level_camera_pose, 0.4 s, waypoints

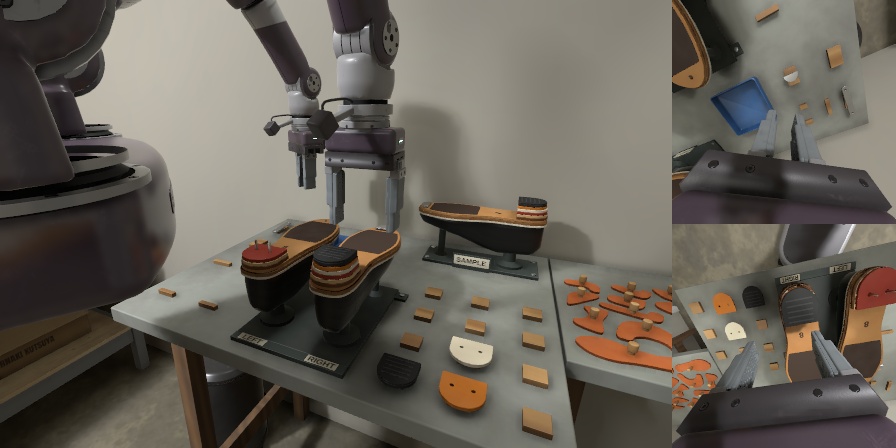R 37 152 475, 0 100 0, -89 0 45, 74. L -73 180 847, 0 100 0, -49 -1 87, 24. Base. Camera 359, 0 32 95, 100 1 0
R509538369500600500411500545074 L482545462500600500451499587024 B500500500

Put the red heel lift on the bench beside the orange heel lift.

R475540377499600500411499545074 L482545462500600500451500587024
